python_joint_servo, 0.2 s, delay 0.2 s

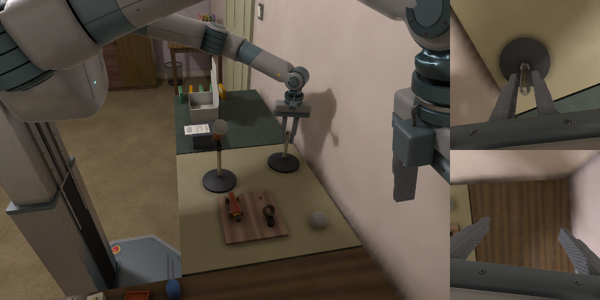R joints 110 -7 100 97 -92 -75 103, 601 -575 1231, 27 -10 -96, -24 -97 3, 128. L joints 73 13 -95 53 -98 73 -65, 742 114 899, 0 0 -100, -95 30 0, 26. Torso joints 870. Base. Camera 320 -722 1494, 16 80 -58, 98 -20 0
right.servo_j([1.914, -0.127, 1.739, 1.701, -1.613, -1.305, 1.801])
right.gripper.move(0.128)
left.servo_j([1.280, 0.228, -1.654, 0.925, -1.717, 1.282, -1.143])
left.gripper.move(0.026)
torso.move(0.870)
base.move(0.000, 0.000, 0.000)

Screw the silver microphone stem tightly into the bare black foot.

left.servo_j([1.274, 0.229, -1.637, 0.926, -1.729, 1.292, -0.684])
